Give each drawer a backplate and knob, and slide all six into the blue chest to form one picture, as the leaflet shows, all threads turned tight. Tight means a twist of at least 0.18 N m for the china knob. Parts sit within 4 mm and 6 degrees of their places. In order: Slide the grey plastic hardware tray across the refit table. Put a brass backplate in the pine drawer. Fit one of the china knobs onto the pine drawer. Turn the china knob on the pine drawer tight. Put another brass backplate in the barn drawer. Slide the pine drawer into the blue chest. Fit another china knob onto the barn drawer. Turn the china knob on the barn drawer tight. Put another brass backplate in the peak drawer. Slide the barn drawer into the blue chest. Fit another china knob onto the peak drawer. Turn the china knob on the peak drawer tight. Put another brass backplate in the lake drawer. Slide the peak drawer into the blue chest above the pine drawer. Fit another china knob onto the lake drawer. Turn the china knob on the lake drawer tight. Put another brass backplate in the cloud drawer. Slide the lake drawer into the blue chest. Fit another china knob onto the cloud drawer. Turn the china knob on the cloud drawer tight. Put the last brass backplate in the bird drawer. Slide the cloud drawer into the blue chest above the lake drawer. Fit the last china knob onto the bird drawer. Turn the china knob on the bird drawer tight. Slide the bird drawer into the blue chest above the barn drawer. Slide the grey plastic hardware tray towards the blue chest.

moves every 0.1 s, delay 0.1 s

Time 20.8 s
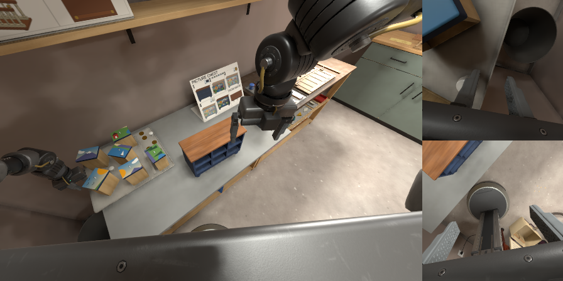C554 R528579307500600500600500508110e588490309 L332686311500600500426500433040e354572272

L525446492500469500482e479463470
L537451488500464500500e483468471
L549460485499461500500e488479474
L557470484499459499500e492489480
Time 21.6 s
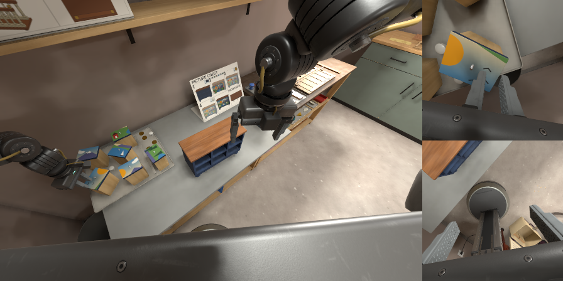C554 R528579307500600500600500508110e588490309 L363658303499600500511500401022e343555256

L547539491499468499500
L533545494499474499500
L518542497500482499500
L508531498500490499500
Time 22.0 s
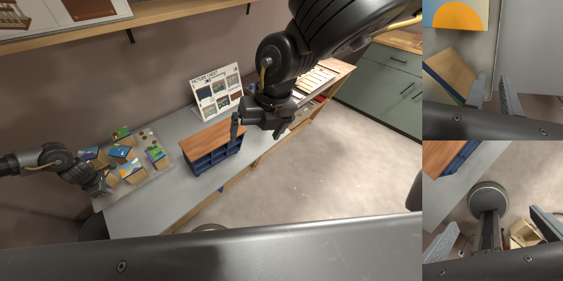C554 R528579307500600500600500508110e588490309 L382672299499600499552500415022e348564265

L502518499
L500508499500499500500
hold
hold
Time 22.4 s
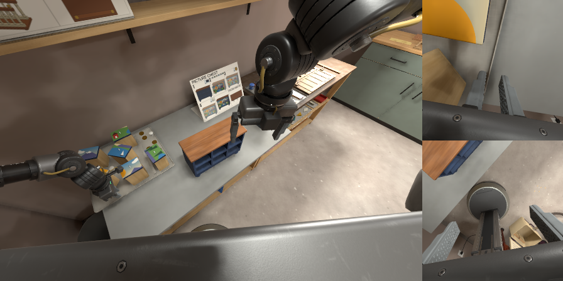C554 R528579307500600500600500508110e589490309 L384681298500600499560499420022e351570268

hold
L500504500
L500510500501500500500
L500516500
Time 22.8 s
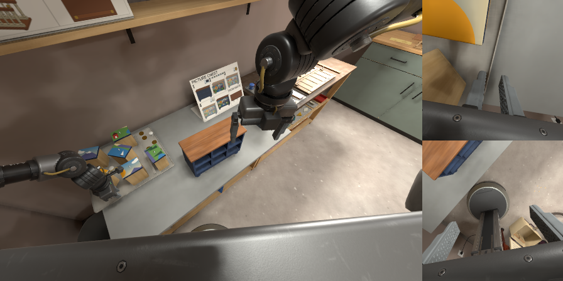C554 R528579307500600500600500508110e588490309 L384681298500600499560500420022e351570267

L500519500
L500521500e507510507
L500521500
L500518501
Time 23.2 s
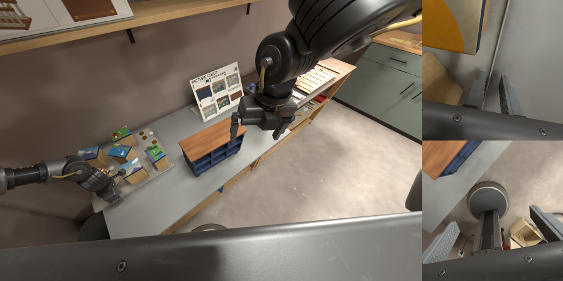C554 R528579307500600500600500508110e588490309 L384688298500600500560500420022e353574269

L500515500
hold
L500503499
hold
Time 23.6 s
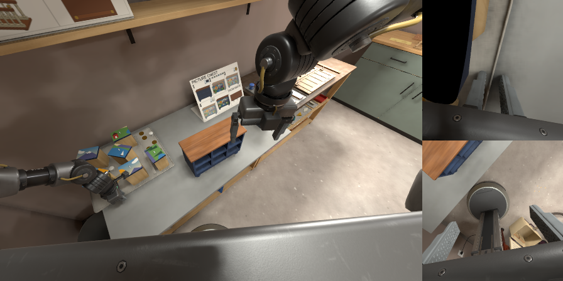C554 R528579307500600500600500508110e588490309 L384694299500600500560500420022e355578270

L500500500500500500478
hold
hold
hold
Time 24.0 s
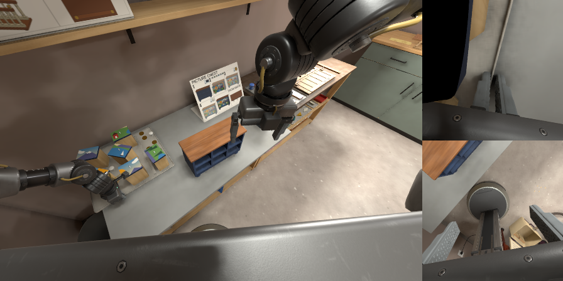C554 R528579307500600500600500508110e588490309 L384695299500600500560500420003e355578270

L502500497
L504500495
L508499490
L511499485
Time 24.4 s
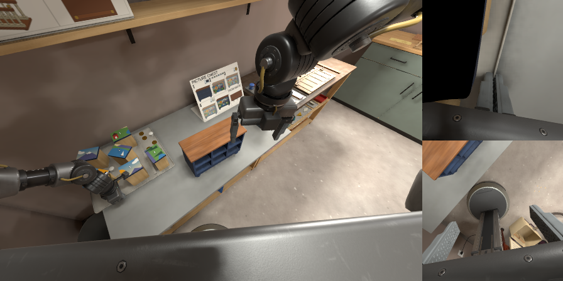C554 R528579307500600500600500508110e588490309 L385695298500600500560501420003e355578270

L514499481
L515500480
L516500480
L516500480
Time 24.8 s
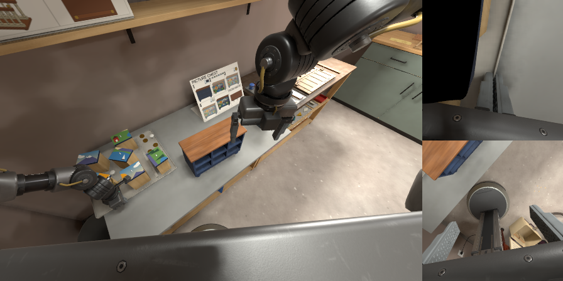C554 R529579307500600500600500508110e589490309 L389695292499600501561501421003e354579268

L516500480
L516500479
L516500479
L516500479499501499500
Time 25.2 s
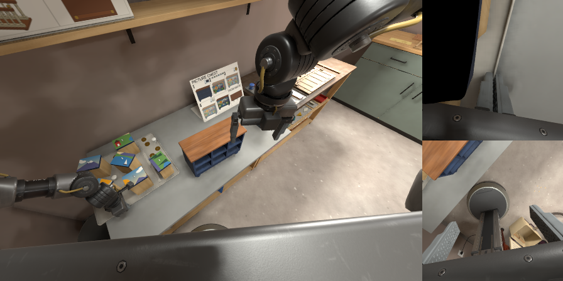C554 R528579307500600500600500508110e588490309 L395695285499600501561501421003e354581266

L516499480e502504500
L516499480e502504501
L516500480500501500500
L516500480
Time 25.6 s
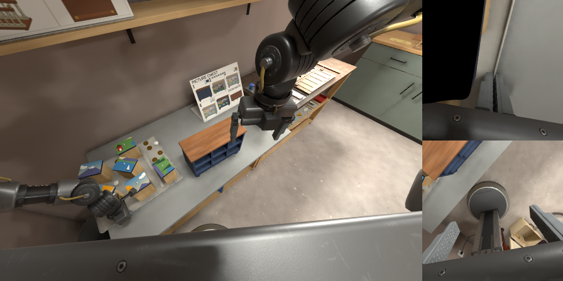C554 R528579307500600500600500508110e588490309 L400694277500600500561500421003e354582266

L516500480
L516500479
L516500479
L516500479
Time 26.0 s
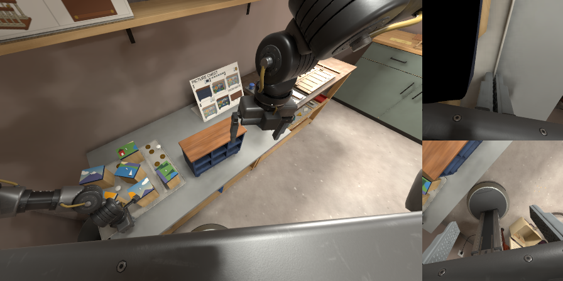C554 R528579307500600500600500508110e588490309 L406694270499600501561501421003e355585265

L516500480
L515500480
L513500483
L510500487
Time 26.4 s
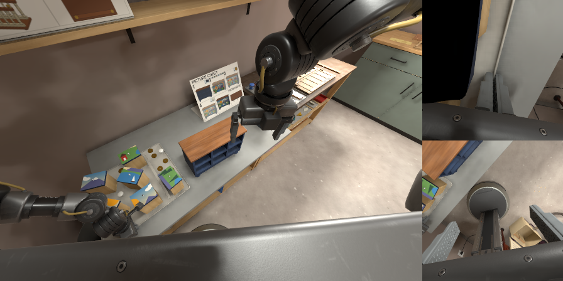C554 R528579307500600500600500508110e588490309 L412694263499600501561501421003e357589264

L507500492
hold
hold
hold
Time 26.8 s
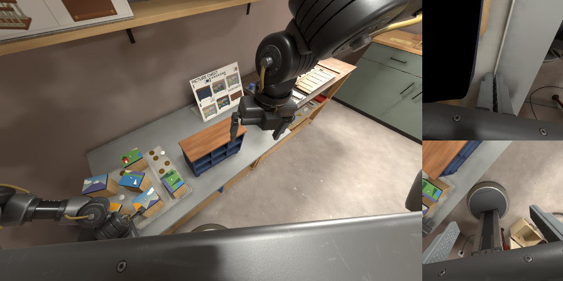C554 R528579307500600500600500508110e588490309 L414694260500600501561501421003e358591264

L501500499500501500540
hold
hold
hold
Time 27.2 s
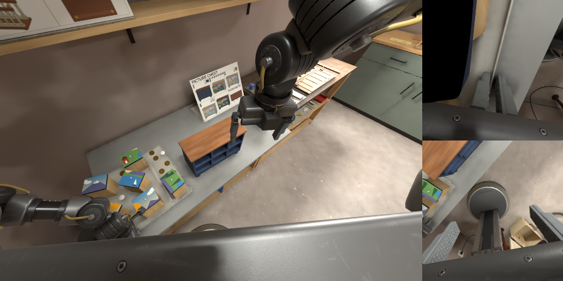C554 R528579307500600500600500508110e588490309 L415694259500600500561501421018e358591264

hold
hold
L500496500
L500488500
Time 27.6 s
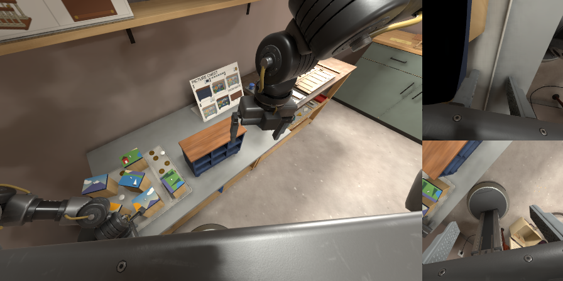C554 R528579307500600500600500508110e588490309 L415694259500600500561500420043e358591264

L499475503e496484509
L498460510
L496449520499500500500
L495444531499500500500
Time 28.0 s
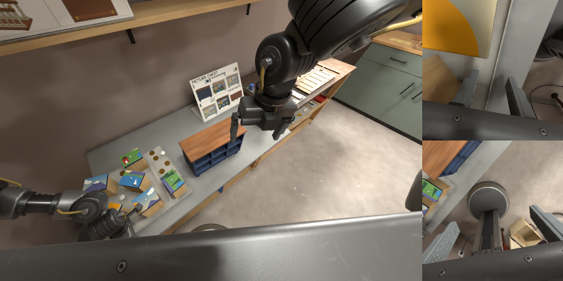C554 R528579308500600500600500508110e588490310 L414683262500600501561500420043e356586267

L494446541
L495450549e502455529
L498458555e506458529
L502467561
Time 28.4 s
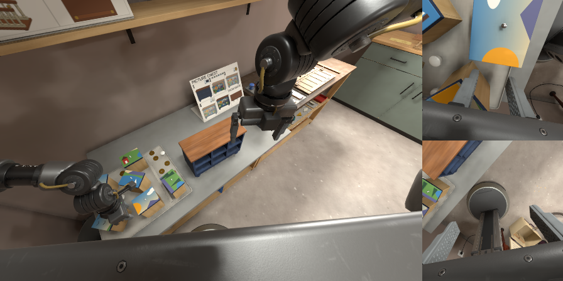C554 R528579307500600500600500508110e588490309 L412663278501600500561500420043e356570276

L507480565
L512493569
L516507568
L519517566e535506535
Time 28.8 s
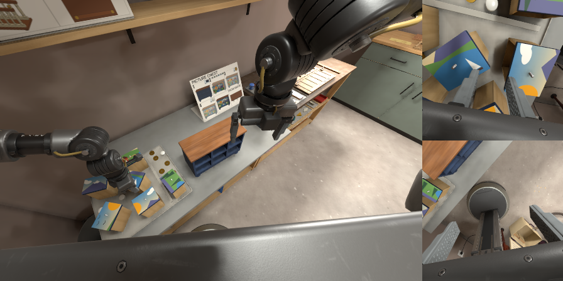C554 R528579307500600500600500508110e588490309 L415656303500600500561500420043e361561288

L521526561500499500500
L523533558501497500500
L523538554501495500500
L523543550501493500500
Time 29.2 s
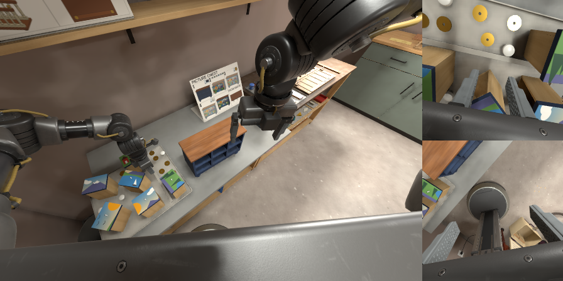C554 R528579307500600500600500508110e588490309 L423667327500600499563499422043e376565300

L522545546501492500500
L519547539501492500500
L513541528501494500500e542526510
L507532515
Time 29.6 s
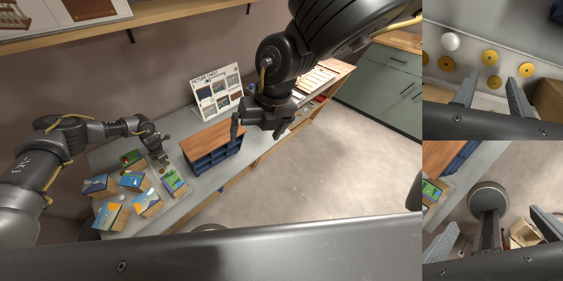C554 R528579307500600500600500508110e588490309 L431684344501600499570499429043e395577308

L502520505
hold
hold
hold
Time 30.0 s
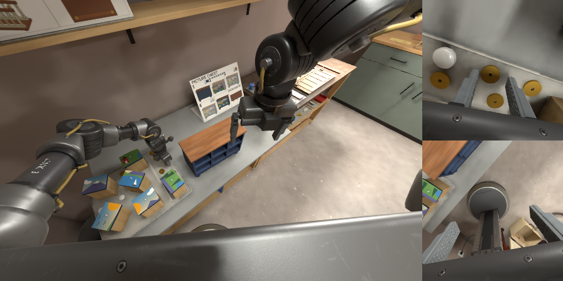C554 R528579307500600500600500508110e588490309 L433691347501600499571499430043e403583310

hold
L500502502500499501500
L500504503
L500507502
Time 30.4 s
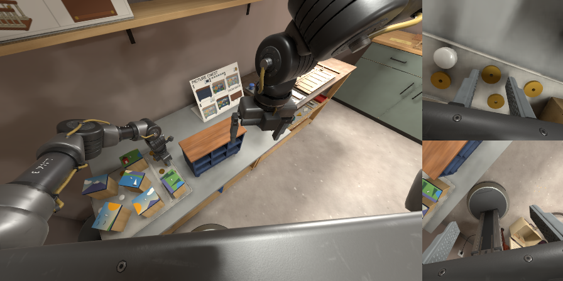C554 R528579307500600500600500508110e588490309 L433691347500600500572500430043e403583310

L500509501
L500508500
L499506500500500500460
L499503500500500500460
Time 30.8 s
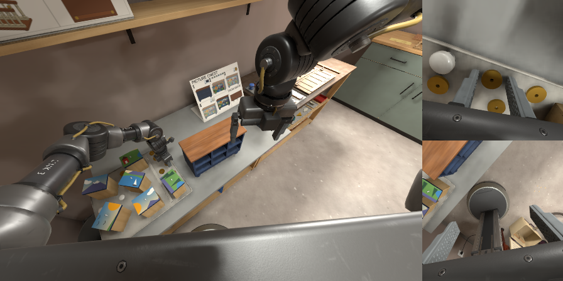C554 R528579307500600500600500508110e588490309 L433694348500600500572500430043e405585310

L500501500500500500460
L500501499500500500460
hold
hold
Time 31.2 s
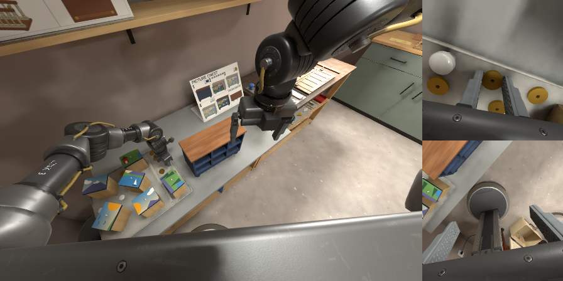C554 R528579307500600500600500508110e588490309 L432695348500600500572500430031e406586310

L500499499
L500493499
L501483499
L504467493500498500500
L508453486500497500500
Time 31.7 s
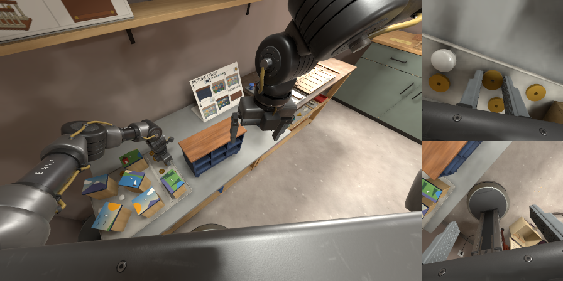C554 R528579307500600500600500508110e588490309 L432692347500600500572500430031e404584309

L512444476500495500500e471467500
L515442469500495500500e475467500
L519443462499494500500e481470500
L521447458499494500500e488469502
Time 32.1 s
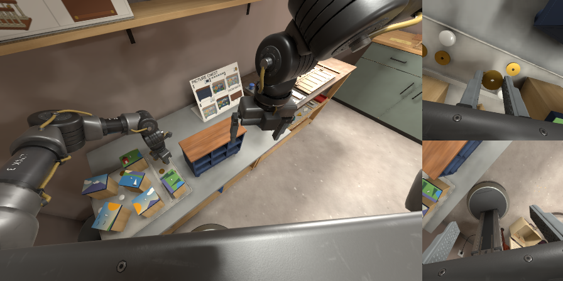C554 R528579307500600500600500508110e588490309 L437672339500600501576501435031e394572310

L525455452499493500500e499466507
L526466447499494500500e511467511
L526487448499495500500e517484511
L522505455499496500500e520505508
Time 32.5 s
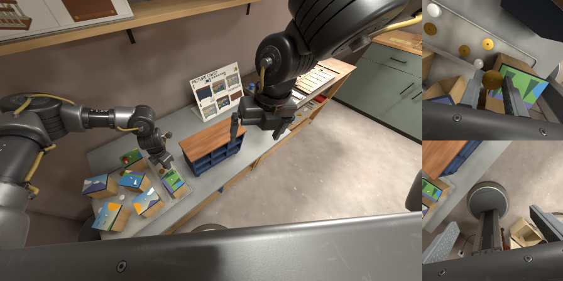C554 R528579307500600500600500508110e588490309 L446654322500600501581501441031e392560312

L515517471
L507518486499499500500
L501513496
hold
